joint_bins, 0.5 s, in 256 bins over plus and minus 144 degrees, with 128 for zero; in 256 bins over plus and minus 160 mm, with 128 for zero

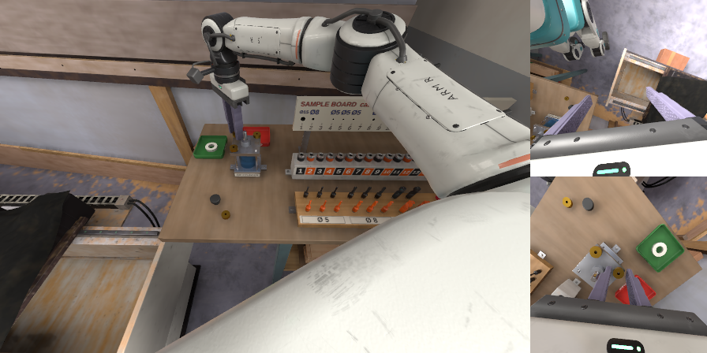R joints 101 15 -106 48 -74 88 -68, 615 -165 137, 0 -1 -100, 99 16 0, 34. L joints -8 125 41 112 -46 101 -138, 318 305 345, 0 0 -100, 0 100 0, 128. Torso joints 345. Base. Head -26 50. Camera 139 -34 489, 57 -29 -77, -45 -90 0

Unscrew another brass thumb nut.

130 127 124 128 132 126 178 69 128 128 128 128 128 128 128 255 128 128 128 128 128 128
